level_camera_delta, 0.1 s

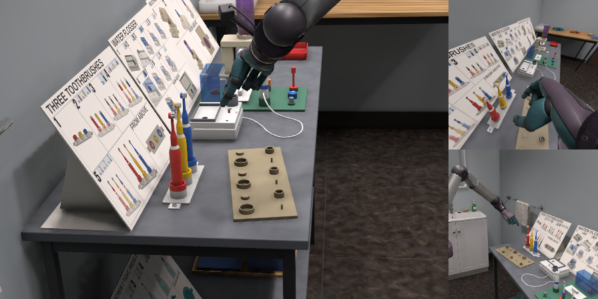R -20 485 1394, -52 85 3, 8 1 100, 26, tips 15 18 125, 15 76 126, 7 43 74, -10 41 66, -21 39 59. Base. Camera 718, -2 40 92, 100 5 0

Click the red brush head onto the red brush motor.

R510493499500500499501t500500500i500500500m500500499r500500500l500500500 B500500500
